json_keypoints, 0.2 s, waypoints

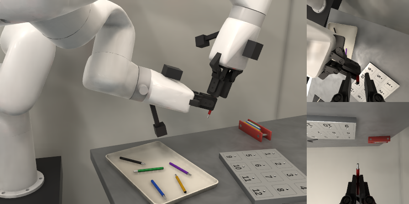R 510 212 152, 95 0 -31, 0 100 0, 5. L 546 211 187, -31 0 -95, 82 50 -27, 26. Camera 220 -472 395, 22 92 -32, 97 -24 1
{"right": {"points": [395.7, 211.9, 189.6, 509.8, 199.6, 152.3, 509.8, 224.5, 152.3]}, "left": {"points": [583.8, 211.2, 301.1, 564.9, 222.7, 180.9, 527.1, 199.7, 193.4]}}

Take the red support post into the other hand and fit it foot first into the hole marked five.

{"right": {"points": [395.6, 212.0, 189.8, 509.7, 202.1, 152.5, 509.7, 222.1, 152.5]}, "left": {"points": [582.6, 211.3, 300.4, 564.0, 222.7, 180.2, 526.2, 199.7, 192.7]}}
